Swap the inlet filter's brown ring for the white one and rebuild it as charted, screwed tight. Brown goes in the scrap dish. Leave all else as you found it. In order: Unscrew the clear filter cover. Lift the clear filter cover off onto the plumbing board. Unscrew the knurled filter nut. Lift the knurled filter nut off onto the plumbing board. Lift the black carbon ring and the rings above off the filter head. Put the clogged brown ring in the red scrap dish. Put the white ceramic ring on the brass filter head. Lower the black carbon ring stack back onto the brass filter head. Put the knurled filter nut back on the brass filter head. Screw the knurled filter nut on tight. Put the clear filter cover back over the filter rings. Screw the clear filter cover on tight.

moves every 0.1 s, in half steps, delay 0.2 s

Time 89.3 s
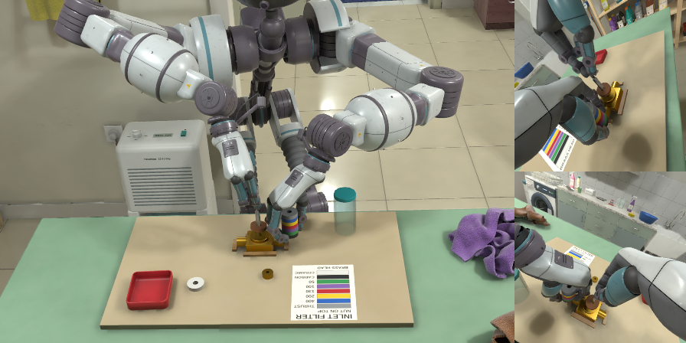C533 R478739587523597500501500400000t522551653i525567654m509555592e374654680 L496760588499600499580501560029t522467654i533419654m509417654e603721676

Rt500495500i499505500
R500500500500496500500t500493500i498507500
R498500501500496500500t500490500i498510500
R498502501t500489500i498511500 L500502500
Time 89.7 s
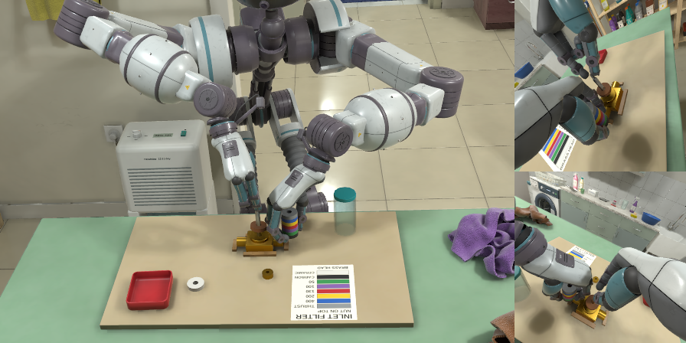C533 R478739587523597501503500400000t521543653i524573655m509555593e374655680 L496760587499600499580501560029t522467654i533419654m509417654e603721676

R500510500500498500500t500489500i499511500
R502516499t500489500i499511500
R502520499t500492500
R502518499
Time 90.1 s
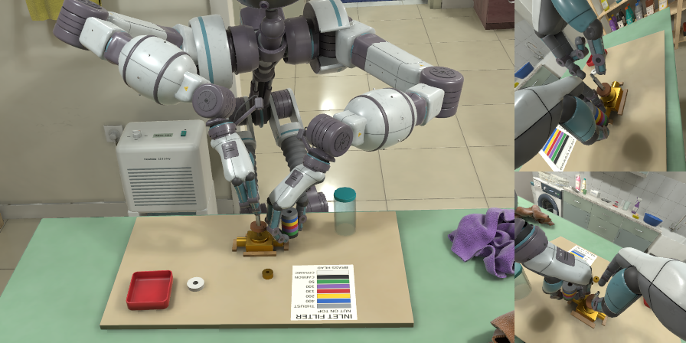C533 R478740588522597501506500400020t521530653i522586655m509555593e373656680 L496760588499600499580501560029t522467654i533419654m509417654e603721676

R500518500
R500520500
R500520500
R499520498
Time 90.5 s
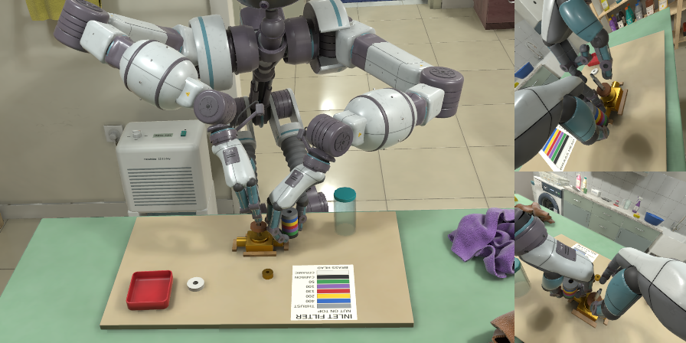C533 R478744587523597501506500400029t521524653i522592655m509555593e374657679 L496760588499600499580501560029t522467654i533419654m509417654e603721676

R500520500 Lt500485496m500507498
R500522500
R502522499
R502520499
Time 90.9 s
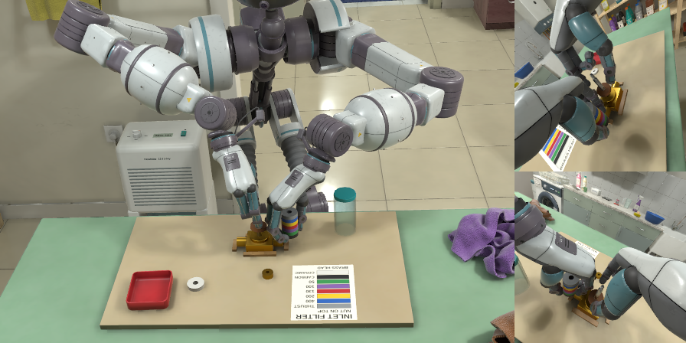C533 R478748588523597501506500400029t521524653i522592655m509555593e374658678 L496760587499600499580501560029t522467653i533419654m509416654e603721676

R500520500
R500522500t500504500i500497500
R499522498t500507500i500494500
R499520498
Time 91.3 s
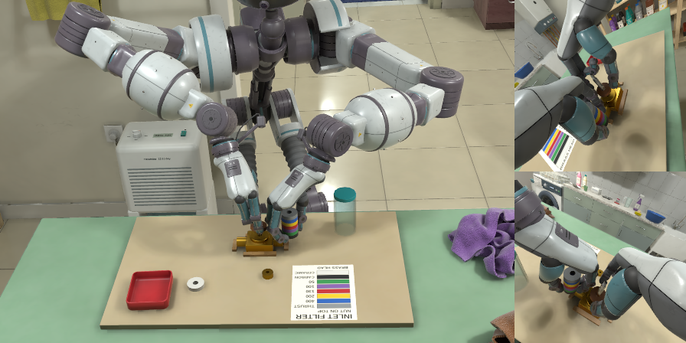C533 R478752587523597501506500400029t521524653i522592655m509555593e374659676 L496760588499600499580501560029t521467653i533419654m509416654e603721676

R500510500500502500500t500505500i501494500
R500504500500504500500t500499500i501494500
R500500500500504500500i500497500
R500500500500504500500t501507498i501493498m500500499
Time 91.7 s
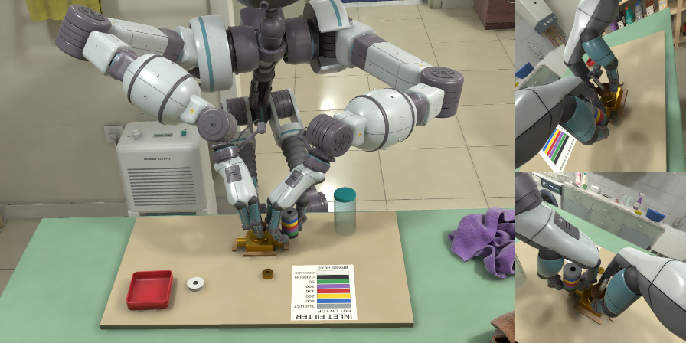C533 R478755587523597501505500400019t521530653i523585655m509555593e375661675 L496760587499600499580501560029t521467653i533419654m509416654e603721676

R500500500500504500500t501516497i502485496m500499496
R500500500500504500500t502524494i503477493
Rm500500496
Rt502523494i504476493m500500496
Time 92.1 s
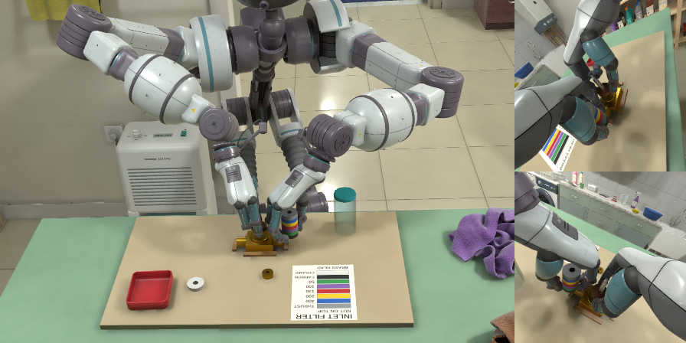C533 R478756587523597500502500400017t521532653i523583655m509554590e375660675 L496760587499600499580501560029t521467653i533419654m509416654e603721676

Rm500500496
Ri504477493m500500496
hold
Rm500500496 L500506500
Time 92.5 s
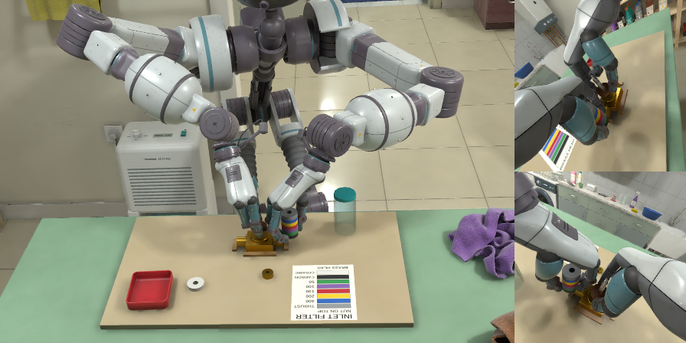C533 R478756587523597500501500400016t521532653i523583655m509554585e375660675 L496760587499600499580501560029t521467653i533419654m509416654e603721676

R500496500 L500510500
R500488500t503523494m500500497
R502480499m500501498
R500474500
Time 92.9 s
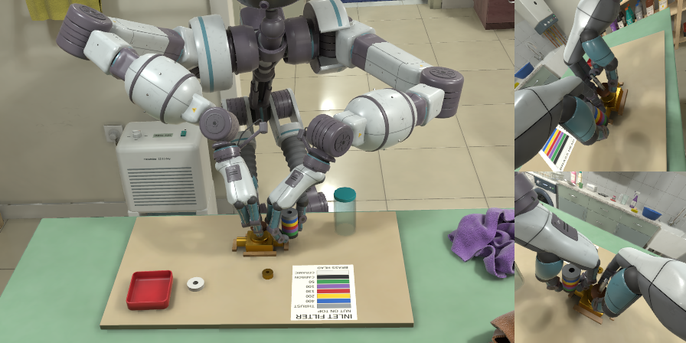C533 R478755587523597500501500400016t521532653i523583655m509554581e375660675 L496760587499600499580501560029t521467653i533419654m509416654e603721676

R498474501
R498470501
R497470499
R500470500
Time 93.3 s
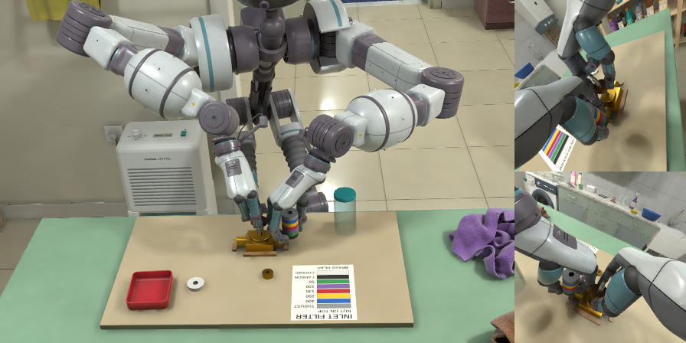C533 R478751587523597500501500400016t522532653i523583655m509555579e375659676 L496760587499600499580502560029t521467653i533419654m509416654e603721676

R500472500
R500474500
R498476501
R498474501
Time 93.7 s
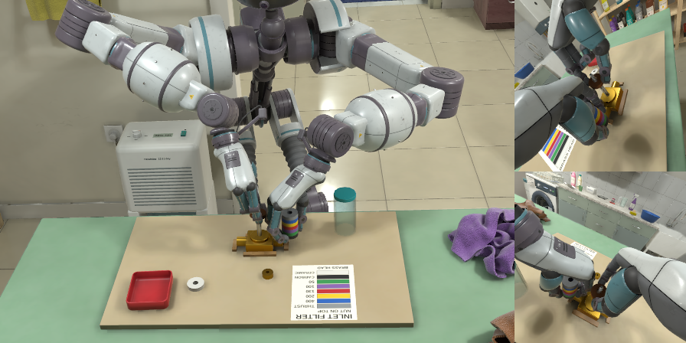C533 R478745587523597500501500400017t522532653i523583655m509555579e375657678 L496760587499600499580502560029t521467653i533419654m509416654e603722676

R500474500
R499474498
R500478500
R498486501
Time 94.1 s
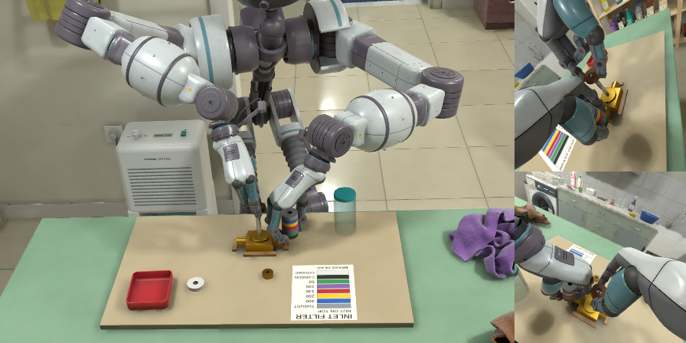C533 R478741587523597500501500400016t522532653i523583655m509555579e375655679 L496760587499600499580502560029t521467653i533419654m509416654e603722676

hold
hold
hold
R501488497500492500500 L502502499
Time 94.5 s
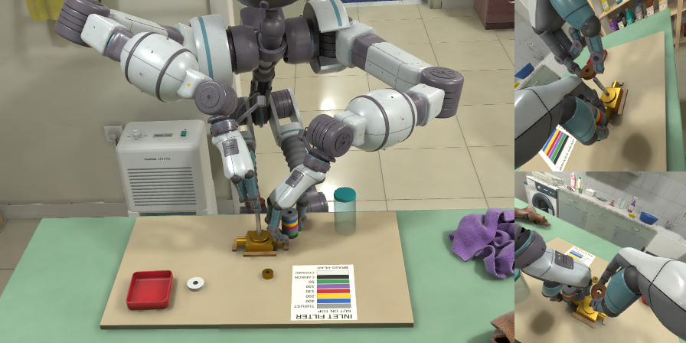C533 R478738588523597500501500400016t522532653i523583655m509555579e374654680 L496760588499600499580502560029t521467653i533419654m509416654e603722676

R498474496500486500500 L504496500
R484462490500482500500 L511488499
R467462482500482500500 L517480499500498500500
R441476468500482500500 L523474498500484500500
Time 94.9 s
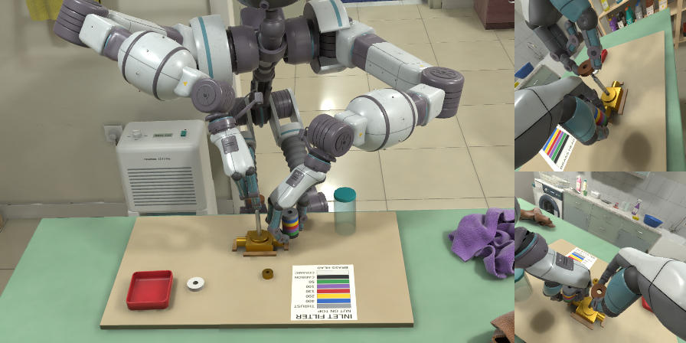C533 R478735587522597501508500400017t522532653i523583655m509555579e373655681 L497760587499600499580501560029t521467653i533419654m509416654e603721676

R422494457502482499500 L528472498502468499500
R413512451502482499500 L531468494499460498500e522460514
R413522451500482500500 L532462487499460498500e517456512
R413530452500482500500 L533454485500460500500e511458508
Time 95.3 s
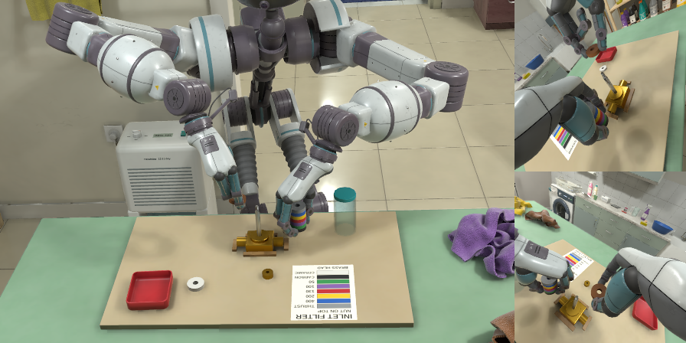C533 R465731580522597505521500402016t522532653i523583655m509555579e366661683 L502755587499600500570501571029t521467653i533419654m509416654e606718678

R415534452499482498500 L535448481500460500500e504462505
R415540452500482500500 L539444479499460498500e503456505
R416538453498482501500 L542442476499460498500e500456504
R416536453498484501500 L547448473500460500500e501456506
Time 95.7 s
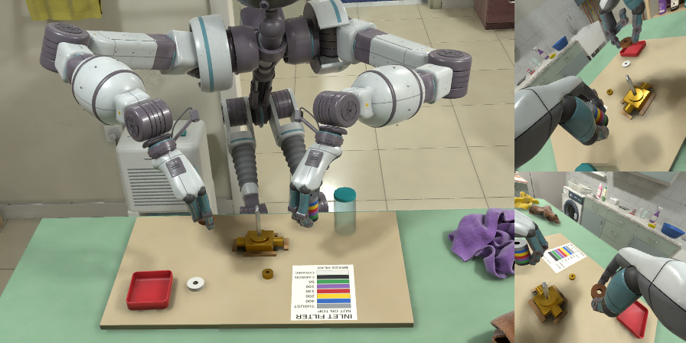C533 R448737570522597508533500406016t522532653i523583655m509555579e358673682 L509745584500600499547501588029t521467653i533419654m509416654e609710680

R416538453500484500500 L550458474500460500500
R418536452500482500500 L551464476499460498500
R419538454498482501500 L548476480499460498500
R427538457498482501500 L543482480499460498500
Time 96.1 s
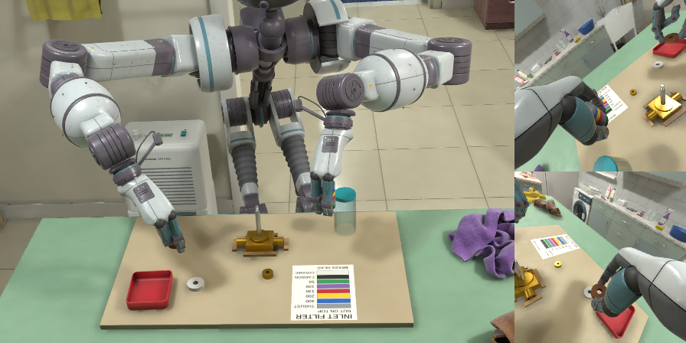C533 R430745560521597511545500411016t522532653i523583655m509555579e356684679 L519735579500600500520500598029t521467653i533419654m509416654e609701681

R439538465500482500500 L537488485499460498500
R458534476500482500500 L528492489499462498500
R471526485498484501500 L521496492499464498500e488480497
R488514493498490501500 L511496495499476498500
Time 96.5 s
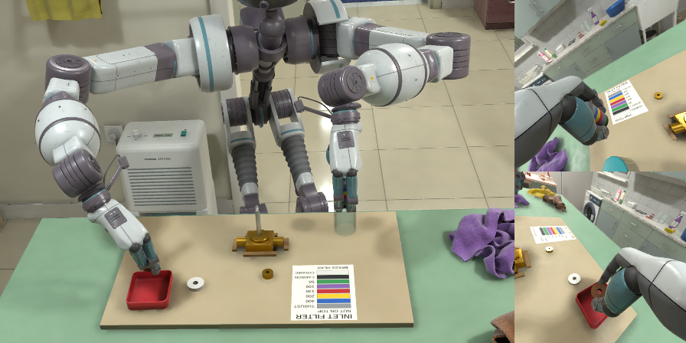C533 R416753552519597513556500417016t522532653i523583655m509555579e358693674 L528731575500600499491501600029t521467653i533419654m509416654e608697681

R496504497
hold
hold
R502512504
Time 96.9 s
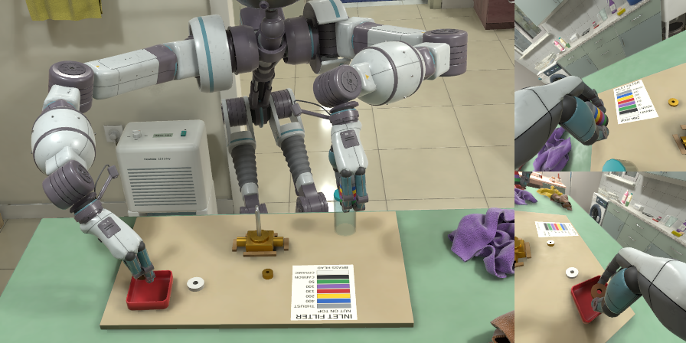C533 R413755551518597514561499421016t522532653i523583655m509555579e360696671 L530731574501600499477501597029t521467653i533419654m509416654e606695681

R503524505
R500536504
R501536502
R501534502
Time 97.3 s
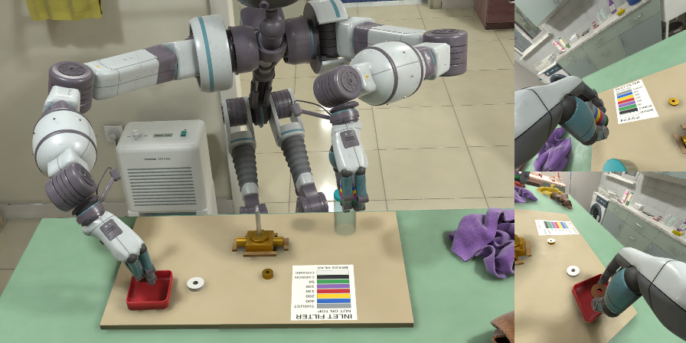C533 R414758551518597514561500421016t522532653i523583655m509555579e359697672 L530731574501600499477501597029t521467653i533419654m509416654e606695681

R501530502t502518495i502483495m500500499
R501522502t501506499i501494499
R501516502t500499500i500501500m500500501
R500508500m500500501
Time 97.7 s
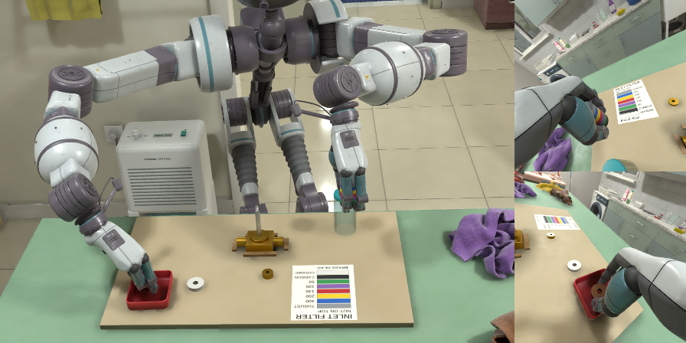C533 R414765552518597514561500421017t522532653i523583655m509555579e359699672 L530731574501600499478501597029t521467653i533419654m509416654e606695681

Rt500499500
Rt500499500i500500499
Rt500497500i500502500
Rt500492500i499506500m500499504
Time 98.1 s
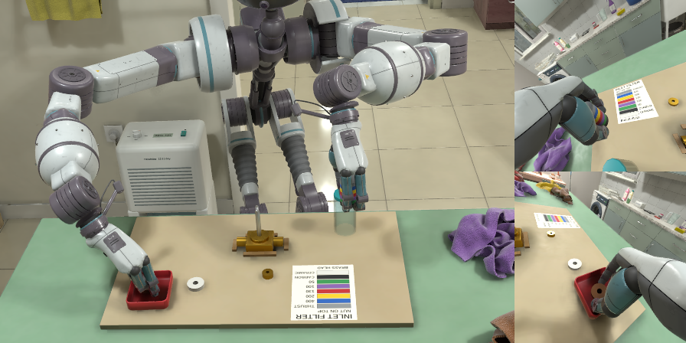C533 R414766552518597514561500421019t522531653i523585655m509555580e359700671 L530731574501600499478501597029t521467653i533419654m509416654e606695681

Rt500491500i499507500m500500507 L500500500
Rt499492500i499504500m500499509
Ri499500500m500500507
Rm500500505
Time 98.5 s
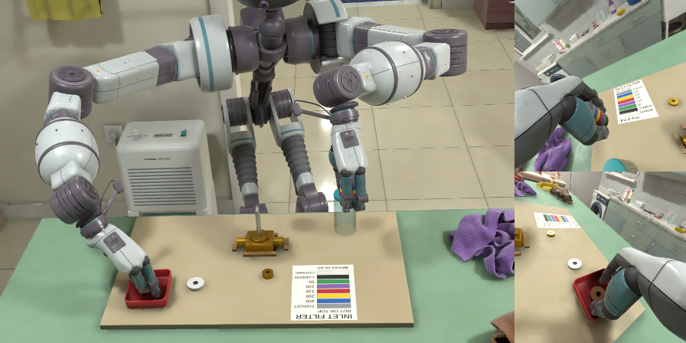C533 R414766552518597514561500421029t522524653i522592655m509555585e359700671 L530731574501600499478501597029t521467653i533419654m509416654e606695681

Rm500500503
R500502500t499499501
R500500500m500500501
R500496500t499500501
R500490500t499500500
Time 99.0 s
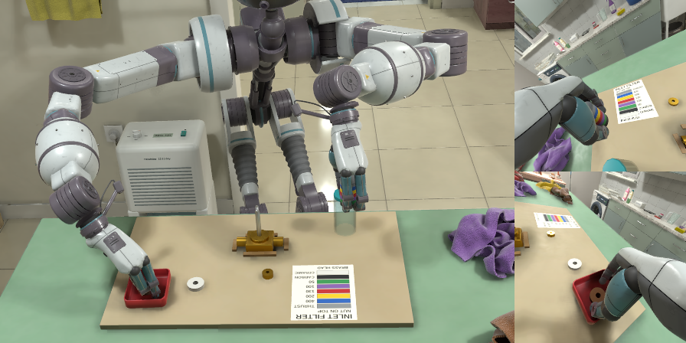C533 R414766552518597514561500421030t522522653i522591655m509554592e359700671 L530731574501600499478501597029t521467653i533419654m509416654e606695681

R500482500t500502500
R500470500
R500462500
R500460500
